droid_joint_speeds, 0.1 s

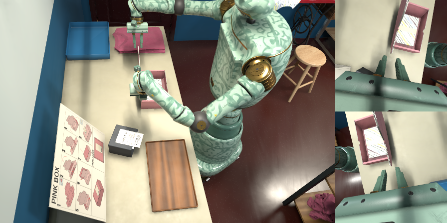R joints 71 40 -50 83 127 -117 -15, 547 -215 194, -3 42 -91, 100 1 -3, 25. L joints 60 22 -30 86 120 -137 4, 544 146 193, -1 -42 -91, -100 -1 2, 25. Torso joints 325. Base. Camera 603 947 1123, -14 -60 -79, -99 11 10

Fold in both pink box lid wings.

[-0.11, -0.15, -0.03, 0.02, -0.23, 0.17, 0.00, 0.77, -0.14, -0.25, 0.03, -0.02, -0.36, 0.10, -0.03, 0.78, 0.001, 0.000, 0.000, 0.00]
